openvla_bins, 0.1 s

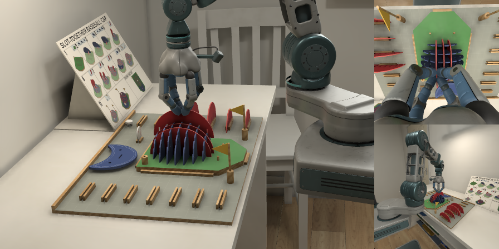R -12 -43 1575, 5 93 36, -85 23 -47, 6, tips 0 -13 157, 12 0 157, 0 13 157, -12 0 157. Base. Camera 1426, -5 -93 -36

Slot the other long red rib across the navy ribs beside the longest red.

128 132 130 128 128 128 0 128 128 128 128 128 128 128 128 128 128 128 128 128 128 128
